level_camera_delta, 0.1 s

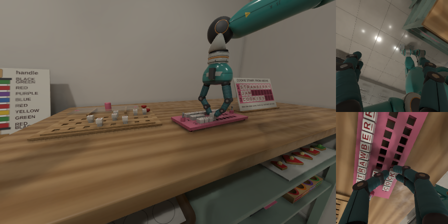R 154 88 368, 1 100 -2, 74 -2 -68, 10, tips 0 -15 146, 12 10 145, -12 15 147. L -368 -122 -198, 0 100 0, 70 0 72, 126, tips 0 75 145, 12 -74 147, -12 -74 147. Base. Head -46 14. Camera 135, 0 24 97, 100 0 0

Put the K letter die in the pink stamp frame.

R499505500500500500490t500503499i500500500m500494498
